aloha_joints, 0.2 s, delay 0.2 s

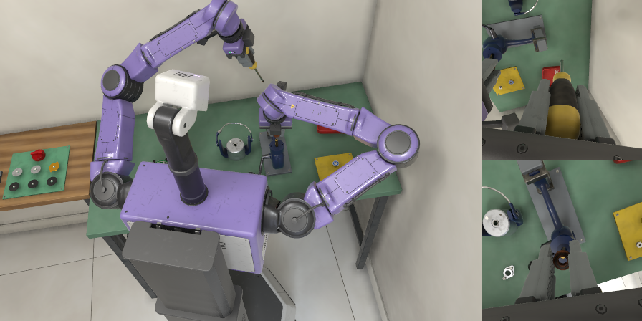R joints 132 54 70 133 74 95 40, 396 -144 201, 27 4 -96, 13 -99 -1, 21. L joints 118 9 105 72 58 122 114, 501 -49 398, 29 -20 -94, 96 1 29, 30. Torso joints 638. Base. Camera -450 -303 1281, 55 19 -82, 20 -98 -9
[2.065, 0.163, 1.832, 1.252, 1.019, 2.137, 1.998, 0.31, 2.300, 0.950, 1.228, 2.322, 1.297, 1.652, 0.693, 0.22, 0.638, 0.000, 0.000, 0.000]

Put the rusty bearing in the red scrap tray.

[2.066, 0.166, 1.834, 1.256, 1.019, 2.138, 2.000, 0.00, 2.239, 1.021, 1.103, 2.185, 1.178, 1.581, 0.608, 0.10, 0.637, 0.000, 0.000, 0.000]
